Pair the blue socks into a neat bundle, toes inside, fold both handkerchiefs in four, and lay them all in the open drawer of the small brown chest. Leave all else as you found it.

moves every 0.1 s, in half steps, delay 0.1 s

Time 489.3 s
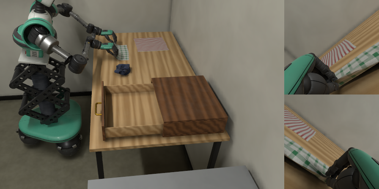C537 R454736692549587505586450510000t512539624i520552626m504552626r488547622l472549609e404706602 L448736746549587506414550490000t515462625i520448626m504450627r488453621l473451610e344689800

R470508494t503491500i501514500m500512499r500516500l500515500 L470510501t500509499i501489499m500487500r500485501l499480501
Rt502487501i500514500m500512500r501511500l500513500 Lt499512500i500488500m500486500r500489500l500486500
Ri500511500r501507499l501507499 Lt499512501i500491500r500492499l501493499
Rt500495501i500503500l501505500 Li500496500m500496499r500495499
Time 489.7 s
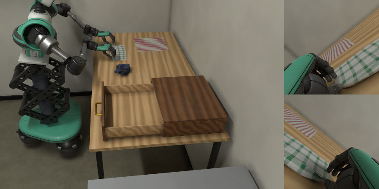C537 R449738691549587505586451510018t515531624i521564626m504564625r488563622l472564610e403708601 L443738746549587506414550490018t515469624i521436626m504436626r488438622l472433610e340689801

Lt500501500
R493500500499500509500r500502500 L493498500499500509500t500501500r500497500l500499500
R480502498498500523500l500501500 L480500498497500522500e502478504
R468502497497500535500t500499500i500502500m500501500r500502500l500502500 L469502495496500534500t500502500i500499500m500498500r500498500l500498500
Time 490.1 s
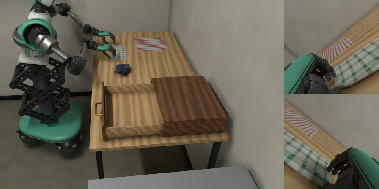C537 R448738691547588505587452510023t515528625i521566626m504566625r488566621l473568609e403708601 L442738746547588506413548490023t515472624i521434625m504434625r488434621l472432610e340689801

R463502496495500538500 L463502496497500539500t500501500
R463494496495498538500t500496500i500504500m500504500r500504500l500504500e508490503 L463496496497502539500t500503500i500496500m500496500r500497500l500496500
R471482496495492535500 L470482498496508537500
R482464497495484528500t500496500i500504500m500504500r500504500l500504500 L482466497498518530500t500505500i500495500m500495500r500495500l500495500
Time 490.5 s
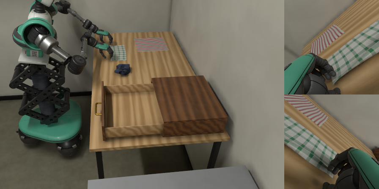C537 R439738690521598502597479512028t515526625i521568626m504568625r488569621l472571610e403707601 L433738744521598502403521490028t515474624i521432625m504431625r487431621l472429610e340684802

R494452501497474522500t500496500i500503500m500503500r500503500l500503500 L497450498498528523500
R504450505497466515500i500503500m500503500r500503500l500503500 L511450495500534517500t500504500i500497500r500497500l500497500
R509462509498462510500 L522464493500536510500t500502500
R512478511498462506500 L529482491500538507500r500499500
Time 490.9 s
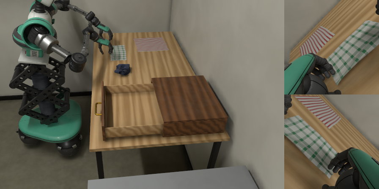C537 R438730691506600501595494532036t515521625i521572626m504572625r488573622l472575610e405702599 L433729744506600500401506509036t515479624i521427625m504427625r487427622l472425610e341678803

R512490514499462504500t500499500 L532492489499540504500
R511498515500462503500 L534496490500540503500
R511500515500462500500 L534500490500538500500
R511500515500462500500 L535500488500538500500
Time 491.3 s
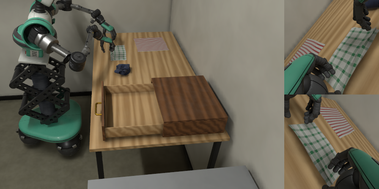C537 R440728694502600502582497557037t515521625i521573626m504573625r488574622l472575610e406699597 L440728742502600499407503537037t515479624i521427625m504427625r487426622l472424610e346678802

R510498517500462500500e505486496 L535500488500540500500e538498485
R510498517502462501500 L535500488502540501500
R510500517500462500500 L535500488502538501500
R510500517499462502500 L535500488500538500500
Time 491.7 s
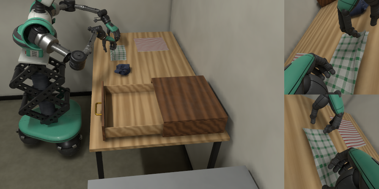C537 R442728697502600502566498575037t515521625i521573626m504573625r488574622l472575610e407697597 L446728740502600498419502558037t515479624i521427625m504427625r487426622l472424610e354678798

R510498517499462502500 L535500488500538500500
R511498515500462500500 L534500490502540501500
R511500515500462500500 L535500488502540501500
R510500517500460500500 L535500488503538500500
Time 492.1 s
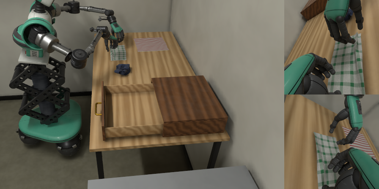C537 R444728701500600501540499591037t515520625i521573626m504573625r488574622l472575610e408696599 L454728737500600498441501580037t515479624i521427625m504427625r487426622l472424610e364680792

R510500517500460500500 L535500485501538498500
R509500519498462499500 L535500485500538500500
R509502521497462500500 L534502483502540501500
R509506529497462500500 L536506477503540500500
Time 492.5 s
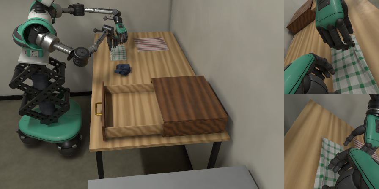C537 R446728705500600500514500599037t515520625i521573626m504573625r488574622l472575610e410695605 L462728734499600498465501593037t515479624i521427625m504427625r487426622l472424610e375682783

R508512537500462500500 L536512467503538500500
R503520548498470499500 L531520453501528498500
R497530559498484499500 L520528441500516500500
R495528553 L509528450
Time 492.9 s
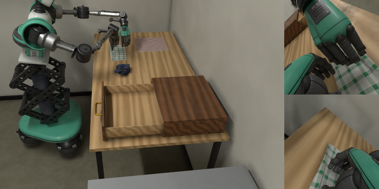C537 R447731713499600499490501599037t515520625i521573626m504573625r488574622l472575610e413695617 L468731726499600499488501599037t515479624i521427625m504427625r487426622l472424610e387682766

R495516528 L501516474
hold
L500498500501500498500
hold
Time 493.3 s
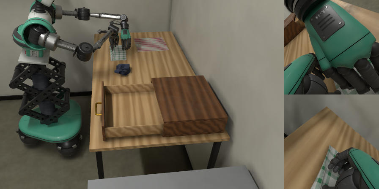C537 R447734719499600499489501599037t515520625i521573626m504573625r488574622l472575610e413696623 L469734721499600500489500599037t515479624i521427625m504427625r487426622l472424610e389683761

hold
hold
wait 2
R496508499 L497510500
R488528496502498501500 L490528498
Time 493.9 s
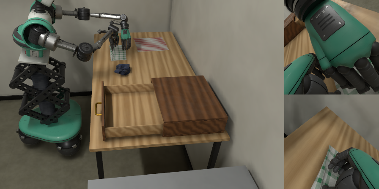C537 R447734719499600499489501599037t515520625i521573626m504573625r488574622l472575610e413696623 L469734721500600500489500599037t515479624i521427625m504427625r487426622l472424610e389683761

R486540495 L488540496
R492540494 L491538499
R498528499 L496528499
R498520499 L500518500
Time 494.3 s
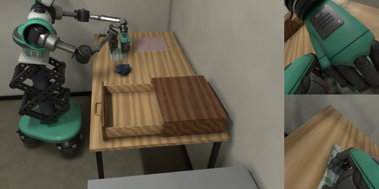C537 R445742718499600500488500599037t515521625i521573626m504573625r488574622l472575610e411700622 L467741720500600500489500599037t515479624i521427625m504427625r487426622l472424610e387687762

R498516499 L500516500
Ri500501500 L500514500499500502500m500499501
R502514501
Ri500502500 L500514503m500498501
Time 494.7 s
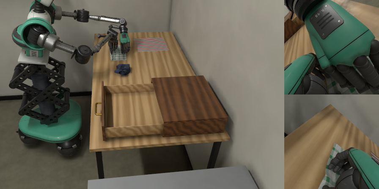C537 R445742718499600500488500599037t514520624i521572625m504573625r488574622l472575610e411700622 L467742720500600499488501599037t514480624i521428625m504428625r487426622l472424610e387688761

Rt501506500i500495500m500495500r500495500l500496500 Lt501495500i500504500m500504500r500505500l500504500
R501512498t501506500
R501512498499498502500m500495500r500495500l500496500 Lm500504500r500505500l500504500
Rt501506500i500495500m500495500r500495500l500495500 Lt500495500i500504500m500504500r500505500l501505500
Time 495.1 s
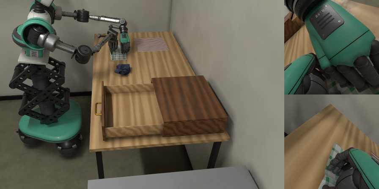C537 R445742718499600500488500599032t514521625i521568625m504569625r488569622l472572610e411700622 L467742720500600499489501599033t515479624i521430625m504431625r487430622l472428610e387688761

Rt501506500i500495500m500495500r500495500l500495500 L500512503i500504500m500504500r500505500l501505500
R503512500499500502500t501506500i500495500m500495500r500495500l500495500 L500512503500500503500t500495500i500504500m500504500r500505500l500506500
Rt501507500i500495500m500495500r500495500l500494500 Lt501495500i500504500m500504500r500505500l500506500
R503512500499500502500t500507499i500495500m500495500r500495500l500494500 Lt501495500i500504500m500504500r500505500l500506500
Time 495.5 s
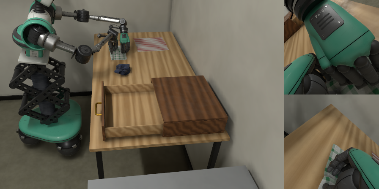C537 R445742718499600499488501599025t515524625i521564625m504564625r488564622l472567610e411700623 L467742720500600499489501599027t514476624i521434625m504435625r487436622l473433610e388688761

Rt500508499i500495500m500495500r500495500l500494500 Lt501494500i500504500m500504500r500505500l500506500
Rt500507499i500494500m500495500r500495500l500494500 L502514501t501494500i500504500m500504500r500505500l500506500
R501512498497500500500t500505500i500494500m500495500r500495500l500494500 Lt501494499i500504500m500504500r500505500l500506500
Rt500505500i500494500m500495500r500495500l500494500 Lt501493499i500504500m500504500r500505500l500506499
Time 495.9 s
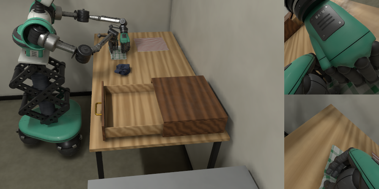C537 R445742718499600499488501599011t515531624i521558626m504557625r488557622l472558610e411700623 L467742720499600499488501599017t515472625i521439625m504440625r487442622l472442610e388687761

Rt500505500i500494500m500495500r500495500l501494500 L499512502t500494500i500504500m500504500r500505500l500506499
R502514497499500502500t500506500i500499500m500495500r500495500l501494500 L499512504502500501500i500504500m500504500r500505500l500506500
Rt500507500i500499499m500494500r500495500l501495499 Lt500496500i500504500m500504500r500505500l500505500
Rt500506499i500500498m500494499r500495500 L500514503t500494500i500505500m500504500r500505500
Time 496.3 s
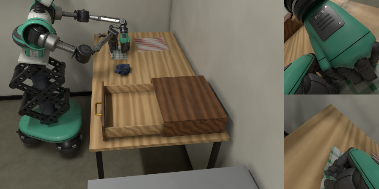C537 R445742718499600499488501599004t515534625i521554627m504553626r488552622l472552610e411700623 L467742720499600499489501599007t515466624i521443625m504445625r487448622l472448609e388688761

R502514497t501512496i500491497m500496498 Lt500494500i500505500m500504500
Rt502520493i499485495m501494497 Lt500493500i500506500m500505500
R501512498t503527489i498482493m501492496 Lt500498499i500501499m500505500
L501516506500500503500m500504500
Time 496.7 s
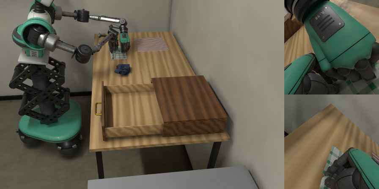C537 R445742718499600499488501599000t514536625i522550626m504551626r488547622l473549609e411700623 L467741720500600499489501599002t515464626i521446627m504448626r487453622l472451609e388687761

R500514500 L501514506t501486496i499508497m500503498
Lt502476492i499512496m500504497
L499514504t503471489i499515495m501506496
hold
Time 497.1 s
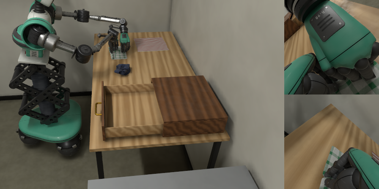C537 R445742718499600499488501599000t514536625i522548625m503550626r488547622l473549609e411700623 L467741720499600499489501599000t515463625i521447626m503448625r487453622l472451609e388687761

L500514503
hold
hold
R500498500 L500498503
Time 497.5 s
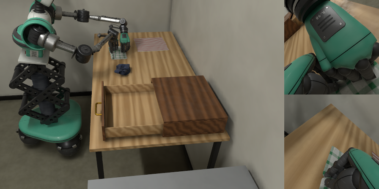C537 R445742718499600498488501599000t514536625i522548625m503550626r488547622l473549609e411700623 L467741720499600499488501599000t516462625i522448626m505448626r487453622l472451609e388687761

R500484500500498500500 L502484504
R500470500503498500500 L502472504501500498500
R498462499504500498500 L502464501
R497474498 L498472499
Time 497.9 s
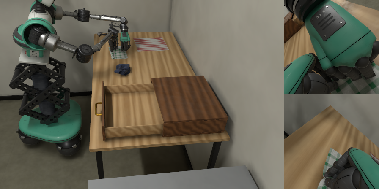C537 R445738718499600499487501599000t514536625i522548625m503549626r488547622l473549609e412699623 L468738721499600500489500599000t515460625i523448626m505448625r487453622l472451609e388686762

R498490499
hold
hold
hold
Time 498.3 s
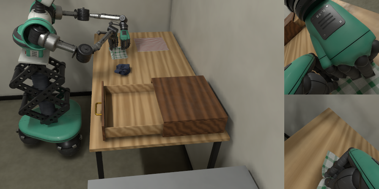C537 R445735718500600500487500599000t514536625i522548625m503549626r488547622l473549609e412698622 L467735720499600500489500599000t515459625i523448626m505448625r487453622l472451609e388685763

R497494500 L500494500
R499464502 L500466500
R500432500 L500432500
R500414500 L500414500501498498500
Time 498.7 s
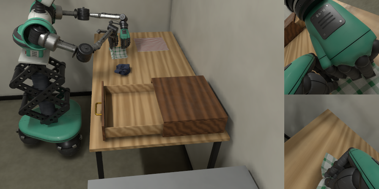C537 R445731718500600500487500599000t514536625i522548625m503549626r488547622l473549609e412697622 L468731720499600500489500599000t515459625i523448626m505448625r487453622l472451609e388684763

R500412497 L498412496
R498414489 L496412488e503458502
R496416475 L493414475e506456499
R489424453e507468463 L488424455500498500500
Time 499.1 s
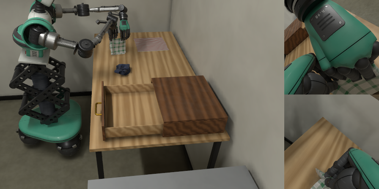C537 R445713717500600500487500599000t514536625i522548625m503549626r488547622l473549609e415690623 L467713719500600500488500599000t515459625i523448626m505448625r487453622l472451609e388677764

R483434434499498502500e501476447 L483436434
R478450416e494486432 L478452416500498500500
R476466409 L477466408
R475474404 L475474404499498502500
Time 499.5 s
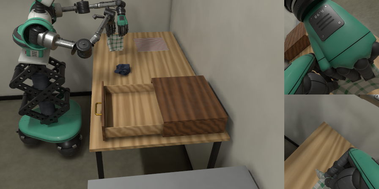C537 R441701702500600500486500599000t514536625i522548625m503549625r488547622l473549609e415685612 L463701705500600501486499599000t515459625i523448626m505448625r487453622l472451609e389671763

R474476401499498502500 L473476403
R474476401 L473478403500498500500
R474478401499496502500 L473478403e512484462
R474476401 L473478403500498500500e509480460
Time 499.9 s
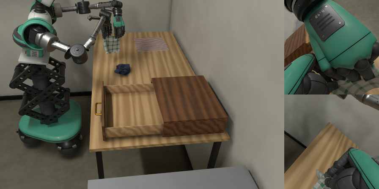C537 R436696682500600500486500599000t514536625i522548625m503549625r488547622l473549609e410686595 L458696685499600501485499599000t515459625i523448626m505448625r487453622l472451609e392669756

R474478401 L473478403
R474476401 L473476403498498499500
R477480408500498503500 L476480409
R484486442 L484486442
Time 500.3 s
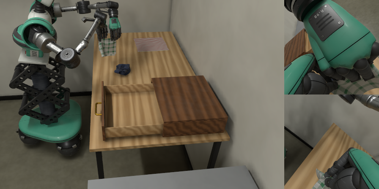C537 R431692664500600499484501599000t514536625i522548625m503549625r488547622l473549609e401684580 L453692667499600501484499599000t515459625i523448626m505448625r487453622l472451609e394665746

R493494478 L495496479
L502500501
hold
hold
